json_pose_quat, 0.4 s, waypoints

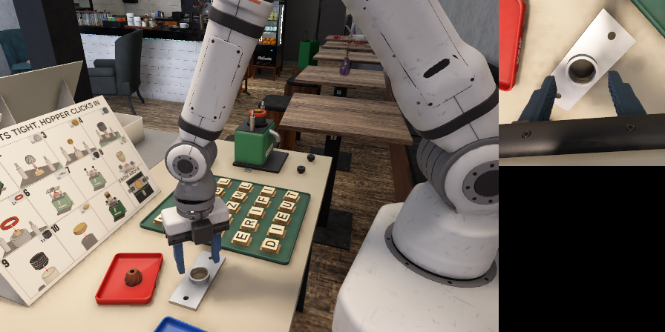R 433 178 51, 0 0 -100, -52 -85 0, 58. Base. Camera 107 525 500, 47 -75 -46, -84 -54 2
{"arm": {"position": [0.433, 0.178, 0.051], "rotation": [0.002, -0.962, 0.272, -0.002], "gripper": 0.058}, "base": [0.000, 0.000, 0.000]}

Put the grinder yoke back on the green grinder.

{"arm": {"position": [0.434, 0.177, 0.023]}}
